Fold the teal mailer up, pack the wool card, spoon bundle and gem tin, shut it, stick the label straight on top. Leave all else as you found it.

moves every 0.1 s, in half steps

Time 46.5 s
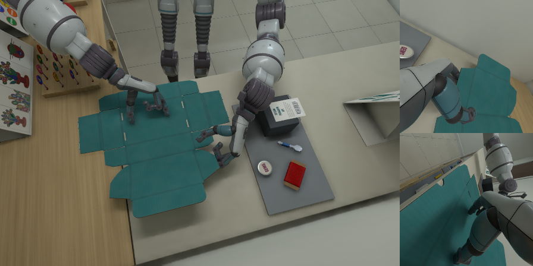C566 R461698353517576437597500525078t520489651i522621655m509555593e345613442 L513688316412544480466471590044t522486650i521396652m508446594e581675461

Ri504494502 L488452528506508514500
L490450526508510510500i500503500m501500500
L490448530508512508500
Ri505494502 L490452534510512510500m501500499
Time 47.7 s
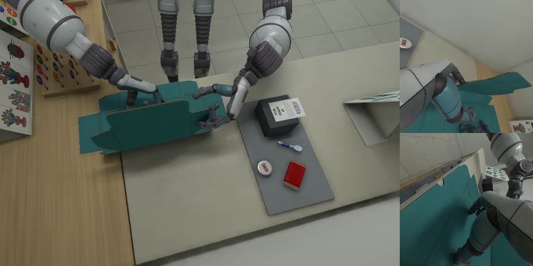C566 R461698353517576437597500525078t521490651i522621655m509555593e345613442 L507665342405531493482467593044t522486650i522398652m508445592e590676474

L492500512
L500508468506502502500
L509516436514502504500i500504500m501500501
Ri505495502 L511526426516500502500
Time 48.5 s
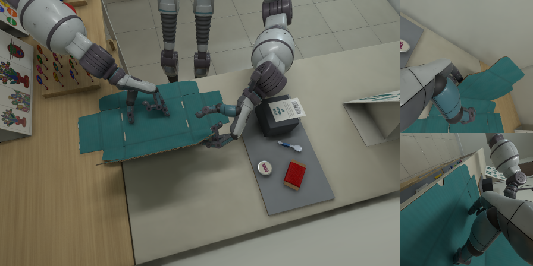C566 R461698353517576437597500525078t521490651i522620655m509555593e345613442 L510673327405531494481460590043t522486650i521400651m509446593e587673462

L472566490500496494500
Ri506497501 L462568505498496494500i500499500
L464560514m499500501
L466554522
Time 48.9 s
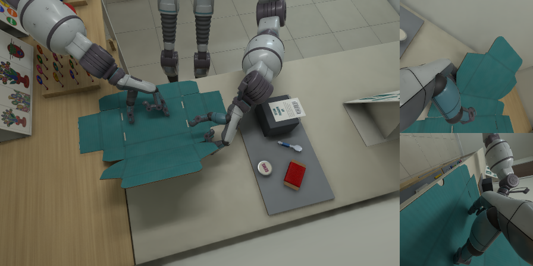C566 R461698353517576437597500525078t520490651i522621655m509555593e345613442 L504686327407534491477462590044t522486650i521399651m509446594e581676465

L478542520500500498500i500499500m500500499
L488524512
hold
hold
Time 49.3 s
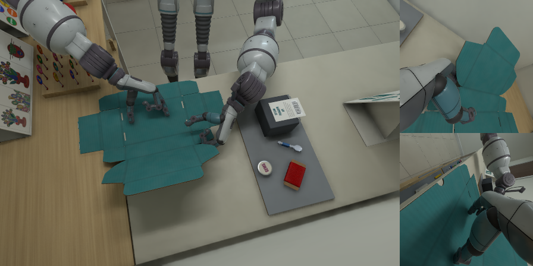C566 R461698353517576437597499525078t521490652i522621655m509555593e345613442 L502690329407535491477463590045t522486650i521396651m508445594e580677467

Li501502501m500501499
Li501503501
Ri505495502
L496508502i501504500m501501498
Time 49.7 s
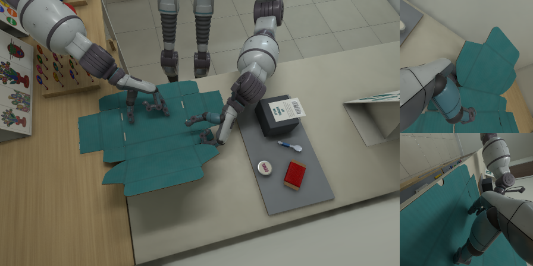C566 R461698353517576437597499525078t520490651i522621655m509555593e345613442 L502690329407536491477463590045t522486650i521396652m508445594e580677467

Li501504500
Ri505496501
Li501504500m501502499
Ri505497501 Li501505500
Ri505497501
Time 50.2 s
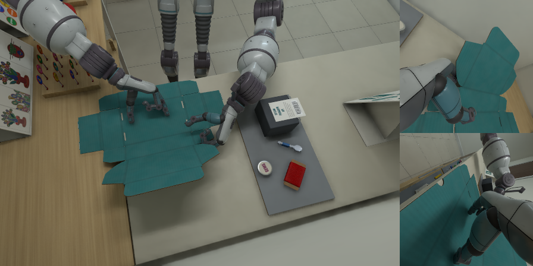C566 R461698353517576437597499525078t520490651i522621655m509555593e345613442 L502690329407536491477463590044t522486650i521397652m509446593e580677467

hold
hold
Li501504499
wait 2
Li501504500
Ri504496501
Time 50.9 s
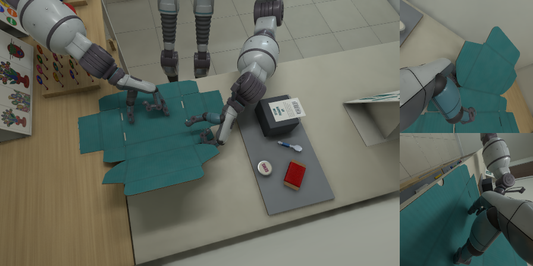C566 R461698353517576437597499525078t520490651i522621655m509555593e345613442 L502690329407536491477463590044t522486650i521398651m509446592e580677467

Lm501500500
Lm501500500
Ri504495502 Lm500499500
hold
Ri504494502
Li501505500m500501500
Ri505495501
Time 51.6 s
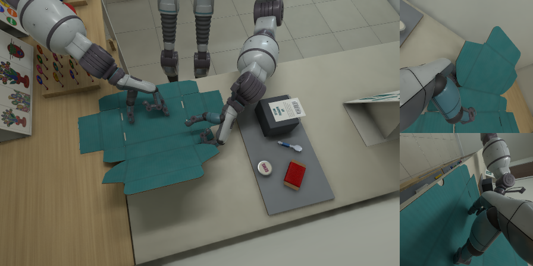C566 R461698353517576437597499525078t520490651i522620655m509555593e345613442 L502690329407536491477463590044t522486650i521397651m508446592e580677467

Lm500501501
Ri505496501
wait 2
Ri504495502
Ri504494502
hold
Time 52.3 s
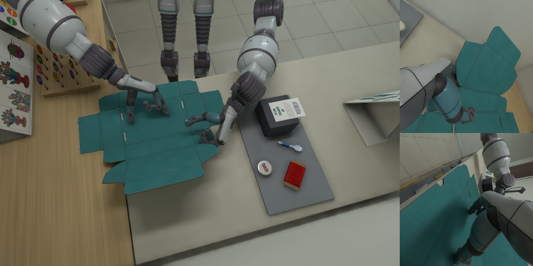C566 R461698353517576437597499525078t520490651i522620655m509555593e345613442 L502690329407536491477463590044t522486650i522397651m508445592e580678467

Lm500499500
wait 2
Ri505495501 Lm501500501
L496506504502500504500
Ri504496501 L494492514504504508500
Ri504495502 L494476528504508512500
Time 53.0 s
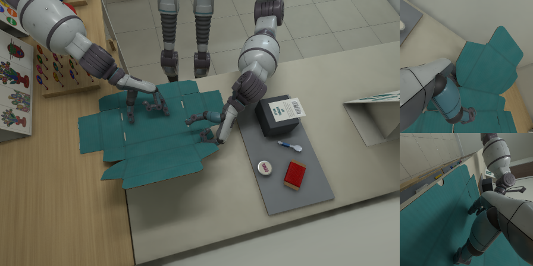C566 R461698353517576437597499525078t520490651i522621655m509555593e345613442 L502688331406534493479462590045t522486650i521397651m509445593e580677467

L489472540496508510500
Ri504494502 L485476548488506506500
L483484554478504498500i500505501
Ri505496501 L481492556472504494500m500501499
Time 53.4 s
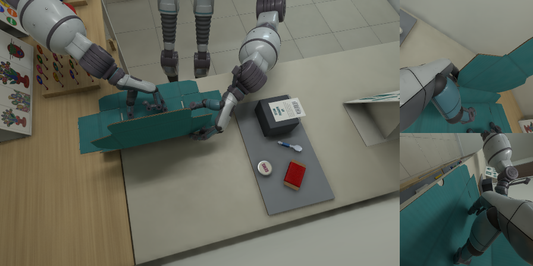C566 R461698353517576437597499526078t520490651i522620655m509555593e345613442 L500682340406534492483474595044t522486650i522398652m509445594e584678474

L481500556470502490500
Ri505497501 L483504556470502490500i500504500
L481510556472502490500
L483516556476502490500i499502499
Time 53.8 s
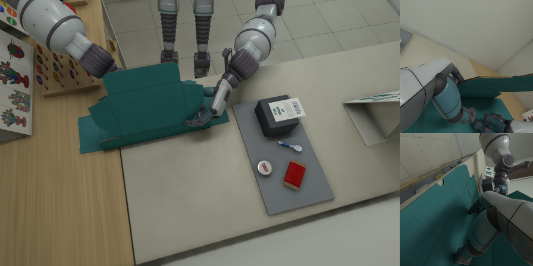C566 R461698353517576437597499525078t520490651i522621655m509555593e345613442 L497682350409540485482496598043t522486650i522400652m509446593e585680487

L483520554480500490500
L483526552484500488500i499501499
L483530548488500488500
L483536544490500488500
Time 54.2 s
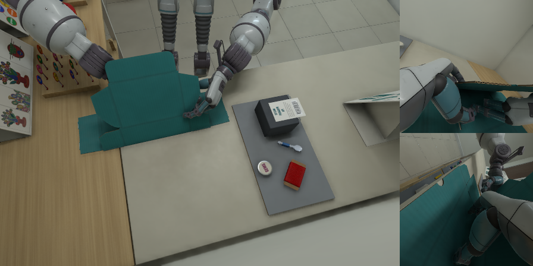C566 R461698353517576437597499526078t520490651i522621655m509555593e345613442 L494687360413545480482509598045t522486650i522397651m509445593e584681498

Ri504496501 L486540536492500490500
L488540530494500492500m499501500
L490532518498502494500i499506500
Li499510500
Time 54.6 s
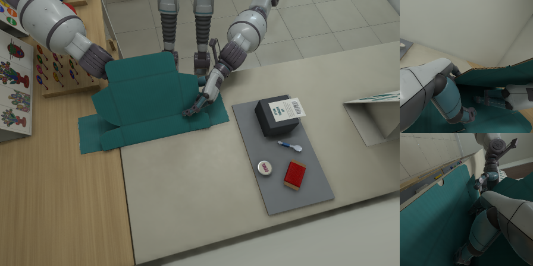C566 R461698353517576437597499526078t520490651i522621655m509555593e345613442 L493691364415548477482516597048t522486650i523390651m508446593e583681504

Li498513500
Ri504495502 Li498515500
Li497516500
Ri504494502 Lt502500500i498518500
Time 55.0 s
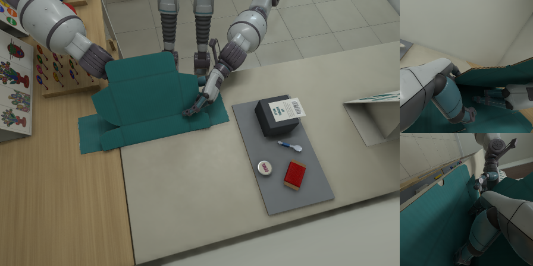C566 R461698353518576437597499526078t520490651i522620655m509555593e345613442 L493691364415548477482516597047t522486650i523390651m508446593e584681505

Ri504495501 Li497519500m501500499
Ri504496501 Lt503500500i498520499
Li498521499
L492520506t498500500i498522499m500499500
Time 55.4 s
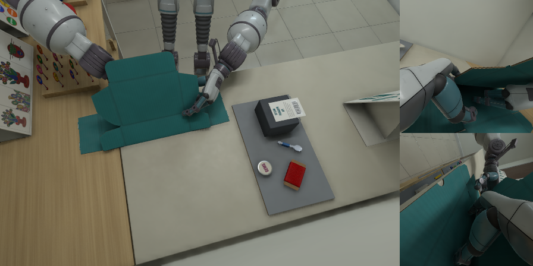C566 R461698353518576437597499526078t520489651i522620655m509555593e345614442 L493691364415548476482517597047t524486650i521392651m509446592e584681504

Lt502500500i499523499
Lt497500500i499523499
Lt501500500i500524498m500500501
Lt501501500i500525498
Lt501501500i500526498
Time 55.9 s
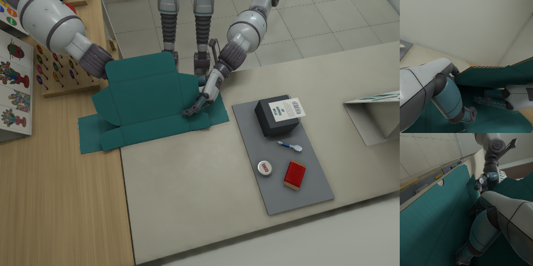C566 R461698353518576437597499526078t520489651i522620655m509555593e345613442 L493691364415548476482517597046t524486650i521393651m509446592e583681504

Lm499499502
Li501527497
Li501527497
Li501527497
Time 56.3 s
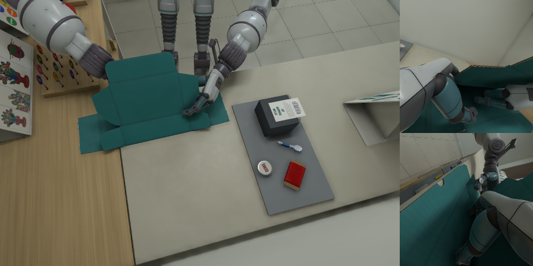C566 R461698353518576437597499526078t520489651i522620655m509555593e345613442 L493691364415548476482517597046t524487650i521394652m508446592e583681505

Li502528496
hold
Li502529496
Lt499500500m501498502
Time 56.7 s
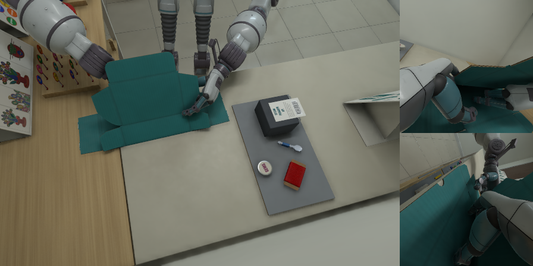C566 R461698353518576437597499526078t520490651i522620655m509555593e345613442 L493691364415548476482517597046t524487650i521395652m508446592e583681505

Li501530496
Li502530495
Li502531495m500498503
Lt499500500i503531495
Li503532495
hold
Lt499500500
Li503533494
Lm500497504
Ri503496501 Li503534494
Li504534494
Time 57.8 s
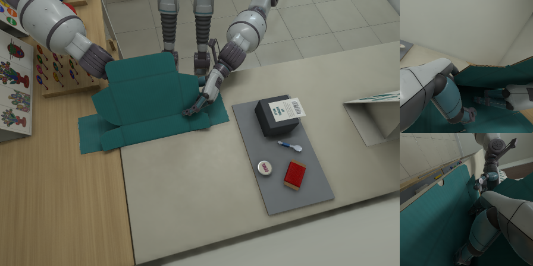C566 R461698353518576437597499526078t520490651i522620655m509555593e345613442 L493691364416548476482517597045t522487651i521395651m509446592e583682505

Li504535494
Li504535493
Li504536493
hold
Lm500496504
Li505537493
Ri504495502
Li505537492m500496505
hold
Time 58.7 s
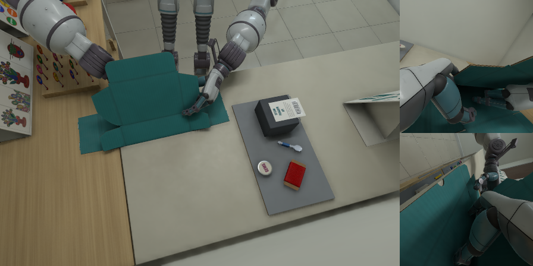C566 R461698353518576437597499526078t520490651i522620655m509555593e345613442 L493691364416548476482517597045t522487651i521395651m508446592e582682505

Li504538492
Ri504497501 L494522510
L492530512
Ri504498501 L490538516510502500500
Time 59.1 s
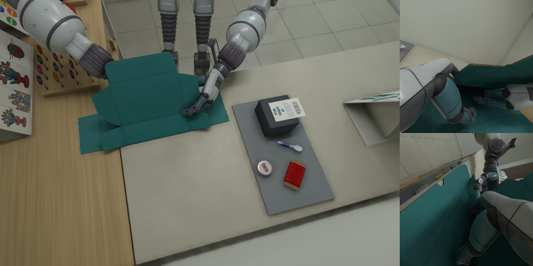C566 R461698353518575437597499526078t520490651i522620655m509555593e345613442 L493692364416548475481518597046t522487651i521395651m508446593e582682505

Ri504499501 L490544520m500496505
Ri504499500 L490548522
Ri504500500 L490544518512504502500
Ri504501500
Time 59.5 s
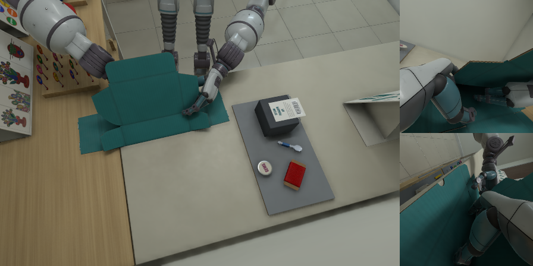C566 R461698353517575437597499526078t519490651i522621655m509555593e345613442 L493693365416548473480519596048t522487651i523392651m508445595e581682508

Ri504501500
Lm500498502
Lm500498501
Lt501500500
Li502541492m501499501
Lm501499501
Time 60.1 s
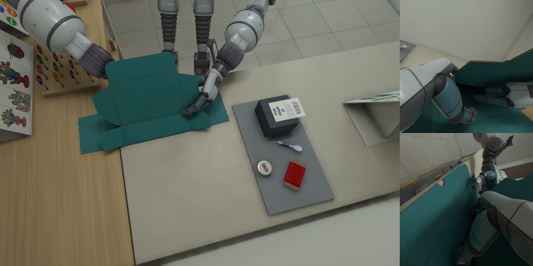C566 R461698353517575436597499525078t519490651i522621655m509555593e345614442 L493693365416547473480519596048t522487651i523392651m509444595e581682508

Ri505500501 Lt501500500m501499500
Ri505499501 Lm500499500
hold
Lt501500500i501541492m499500500
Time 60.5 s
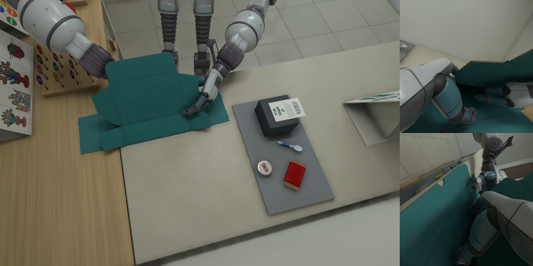C566 R461698353517575437597499525078t519490651i522621655m509555593e345614442 L493693365416547473480519596047t523487651i523393651m509444594e581682507

hold
hold
Lm500500501
Li502540492
Lm500501500
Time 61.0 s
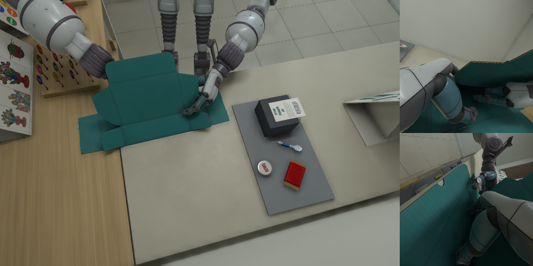C566 R461698353517575437597499526078t519490651i522621655m509555593e345614442 L493693365416547473480520596047t524487651i522393651m509445594e582682507

Ri505499501
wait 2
Lm500499500
Ri504499500 Lt499500500i502539492
hold
Ri504500500
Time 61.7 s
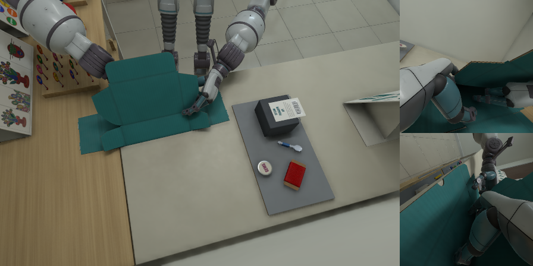C566 R461698353518575437597499526078t520490651i522621655m509555593e345613442 L493693365416547473480520596046t523487651i522394651m509446592e582682507

L490536514t499500500
Ri503498501 L494516502518504500500m500499501
Ri503497501 L498490486520504504500i502539493
L504470466524504508500t499500500
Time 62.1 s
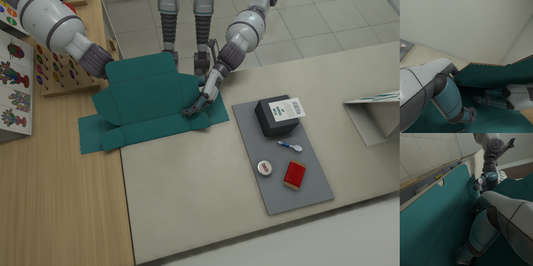C566 R461698353518576437597499526078t519490651i522621655m509555593e345614442 L493691363415547475481516597043t523487651i521399651m509447591e582682505

Ri504496502 L509458450524504514500m500498503
L515462436526504518500i500521494
Ri503495502 L517476428528504518500i497509497
L517490424532502516500i495499500
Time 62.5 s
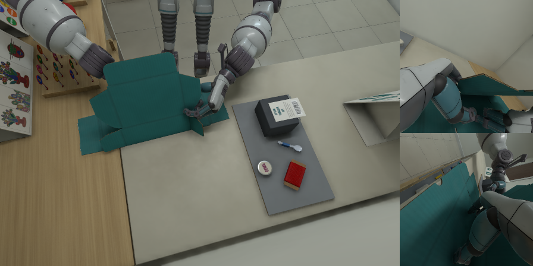C566 R461698353517576437597500526078t521490652i523621655m509555593e345613442 L496683352409539483481498598029t522486651i525427646m509446592e583681491

Ri502496501 L521502430536500514500i493492502
L549508459528500510500t503500500i492487502m499499502
Ri502497500 L586510491516500504500t500500499i492484502
Ri502497500 L612514513508500500500t504500500i495482502m499500500
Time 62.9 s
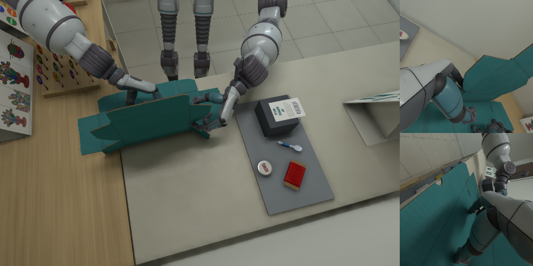C566 R461698353517576437597500526078t521491652i523622655m509555593e345613442 L506682344406534490482479596037t523486650i523413650m508445595e589678482

L614510524506500500500t498500501i498488498m500501499
R502522492i502496501 L577504543502500488500t499497497i501497492
R504522484502502502500i502495502 L531502568500500476500t498496494m501501499
R504522478502504502500i502493502 L497498586500502466500i502503492
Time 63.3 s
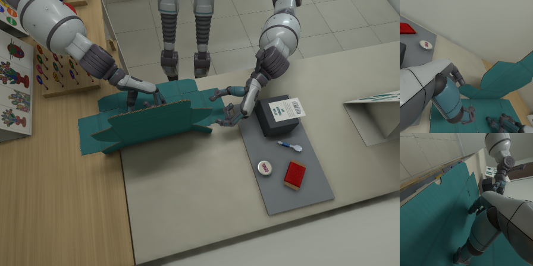C566 R461698352516576437597500526078t521490652i522623654m509555593e346613441 L522682353409541490480479596039t522484648i523404644m508446594e602672492

R504520478i502493502 L483496592500502462500t501496492
R498502488502498500500 L465496590501502460500t501497497i500501500
R490484496502494500500i502493502 L447498581499502458500t500494498i500504500m500500497
R474476486504494500500 L427494565499502458500t500499496i500500499m499500500
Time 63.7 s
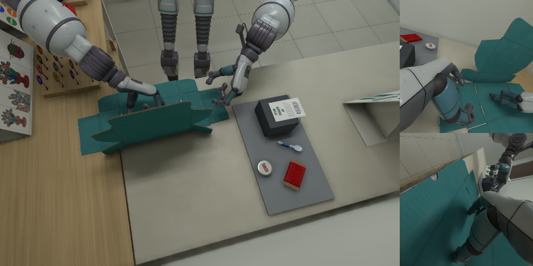C566 R461697350517577438596500526074t525492652i524617656m509555593e346613440 L517682371424564490475485596033t523479642i523406642m509446593e602673502

R462476467506498502500t498498501i499507499e496480494 L411494555499502458500t500498499i500502499m500500499
R449490449510500502500t496496501i498512497e504488486 L403498547501502460500t500496499i500504498m500500497
R445498435512500502500t496495500i498512497e512496480 L399502539499502460500t501501498i500498499m500500501
R443504427514502502500 L398506529499500458500
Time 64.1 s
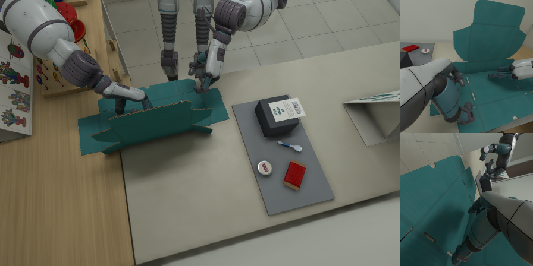C566 R452693340516580442596500527083t522487652i522626654m509555593e346610438 L499681380444582490473493596028t523476640i524409639m508446590e587680497

R445502429514502504500 L396512521499500458500
R461504455 L398522509501502460500i500499500
R484504482 L400532497501502460500
L402538487499502458500e415502409
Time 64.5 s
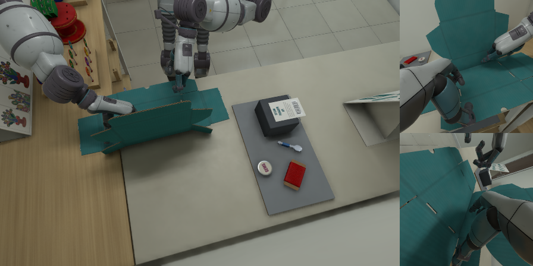C566 R444693330515584447596500527086t521486652i522629653m509555593e350611434 L482685382466593490472501596033t524479637i524405639m508446593e566685484

L402542483499502458500e431488391
L406546479499500460500e425484401
L412544479499500462500e409486427
L440530489500502474500e433492459
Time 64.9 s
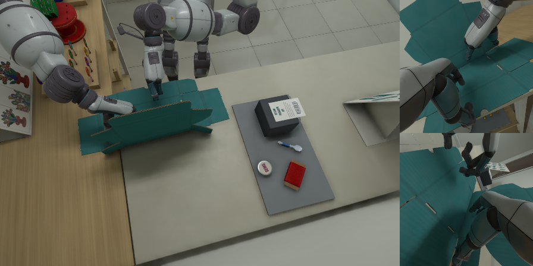C566 R445693330514584447596500527086t521486652i522629653m509555593e350611434 L462694377497599489474510596033t524479637i524405639m508446593e550683465

L474512498
hold
L504500502500500502500
hold
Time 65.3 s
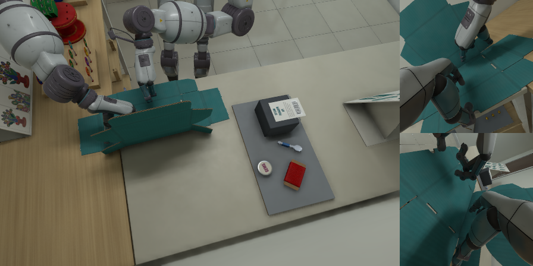C566 R445693331514584447596500527086t521486652i522629653m509555593e349611434 L459695377502599489475511596033t524479637i524405639m508446593e546682462

hold
L496504500
R498506502 L494502502
hold
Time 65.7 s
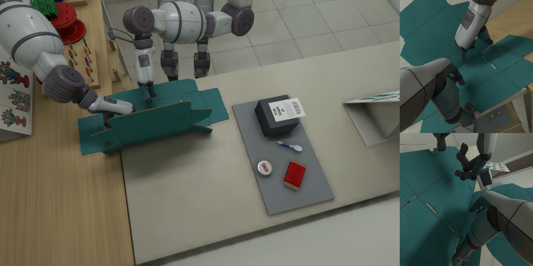C566 R444693330514584447596500527085t521486652i522629653m509555593e350611434 L459696377502599489475511596033t524479637i524405639m508446593e546682463

hold
R500502500
hold
hold
R500502500
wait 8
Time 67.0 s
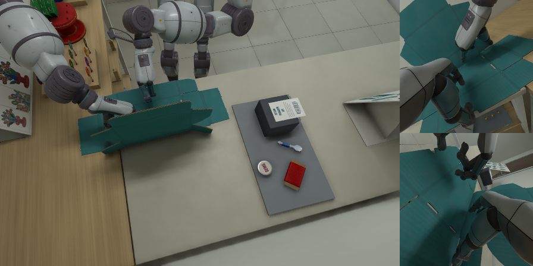C566 R444694331514584447596500527085t521486652i522629653m509555593e350611434 L459696377502599489475511596033t524479637i524405639m508446593e546682463

hold
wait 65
R498516516500496500500 L524498520490502498500
R498530528500492500500 L547498539478504496500
R498536528 L563500551472506496500e595506545
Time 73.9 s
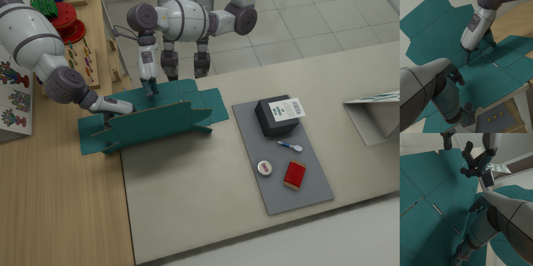C566 R444697333516584448596500529085t521486652i522629653m509555593e349613436 L463695380503598482476518596033t524479637i524405639m508446593e552683466

R502526510 L563500549472506496500e597500541
R500518502 L563510547474506494500e597494543
R500516500 L559524541474504494500e591492545
Rt503501501 L548544527482502496500e575492539
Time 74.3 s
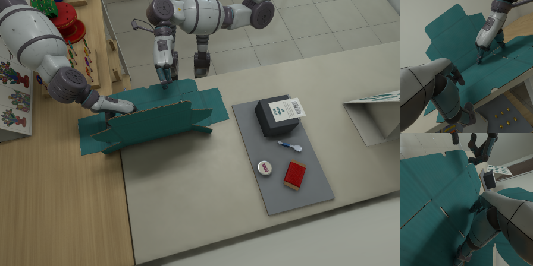C566 R444699335516583447595500530087t518485651i520630652m509555593e349614437 L475696389506593464481537591033t524479637i524405639m508446593e571682476

Rt504501501 L536556514490502498500
Rt505502501 L520542504
Rt506502501i504500501 L508518500
Rt507502501
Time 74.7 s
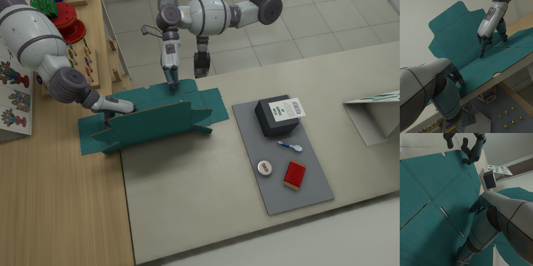C566 R444699335516583447595500530087t518485651i520630652m509555593e349614437 L480704391507591459483541589033t524479637i524405639m508446593e578681480

Rt507503501
Rt507503501i504500500
Rt507504502
Rt508504502i504500500 L500498496
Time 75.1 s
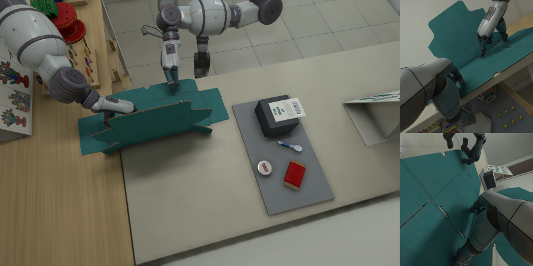C566 R444699335516583447595500530087t520484651i521628653m509555593e349614437 L480704391507591460483541590033t524479637i524405639m508446593e578681480

Rt508505502i504501500 L500496494
Rt508505502
Ri504502500
Rt508506503
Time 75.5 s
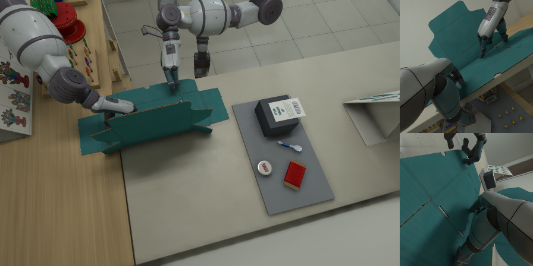C566 R444699334516583447595500530087t521485651i522629653m509555593e349614437 L480704391507591460483541590033t524479637i524405639m508446593e578681480

hold
hold
Rt508505502 L502500492498500498500
L504500484
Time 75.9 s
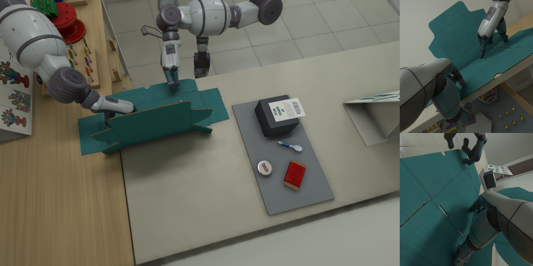C566 R444699334516583447595501530086t521486652i522630653m509555593e349614437 L480704390507591459483542589033t524479637i524405639m508446593e578681480

L504500480498500498500
L504498480
L502492488
Rt508505502i503499501 L500482492
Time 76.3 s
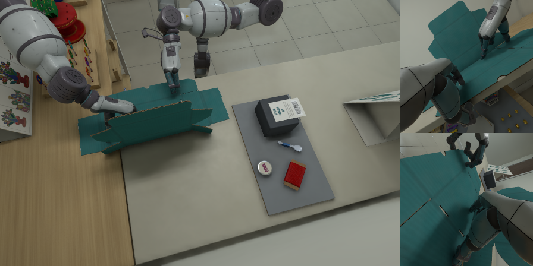C566 R444699334516583447595501530086t521486652i522630653m509555593e349614437 L481703387508591458483542589033t524479637i524405639m508446593e579681478

L500476494e500498488
L502474490t499500500e500496484
L502476484
Ri502498501 L502478478502500500500t499499500
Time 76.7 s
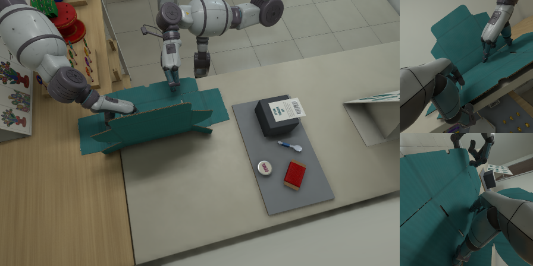C566 R444698334516583447596501530086t521486652i522630652m509555593e349614437 L481698386508591458483542589036t523482639i524405639m508446593e579680476

L498480470510500500500t500497499
Ri503498501 L496480464516500502500t500494498
L494488474514500502500
hold
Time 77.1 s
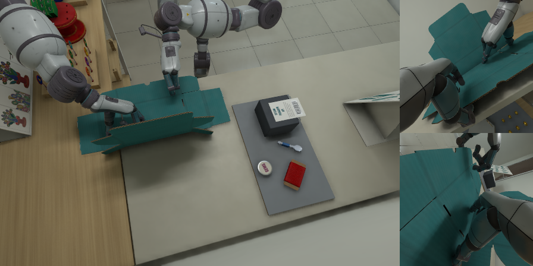C566 R444698334516583447596501529086t521486652i521631652m509555593e349613437 L481695382507594466483535592033t523479638i524405639m508446593e576680472

Ri504497502
Lt500497498
Ri505496502
R502526502504500500500
